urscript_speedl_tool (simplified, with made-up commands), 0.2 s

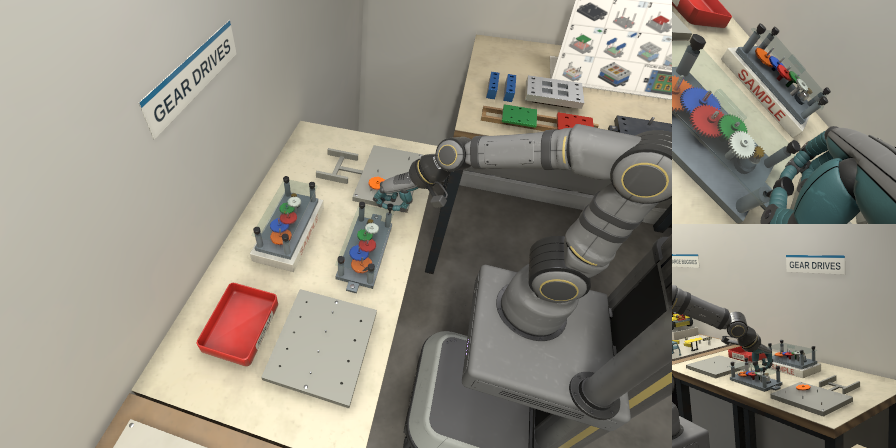R 120 724 675, -4 100 2, -95 -4 30, 1, tips 15 30 89, 15 50 91, 5 36 56. Base. Camera 791, -1 75 66, 100 1 0

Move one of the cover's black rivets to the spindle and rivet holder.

speedl(in_tool([0.042, -0.006, -0.055, 0.00, 0.00, 0.00]), a=5)
rq_move(255)
set_thumb([-0.001, -0.025, 0.018])
set_index([-0.006, 0.024, 0.017])
set_middle([0.000, 0.000, -0.006])
set_base([0.000, 0.000, 0.00])
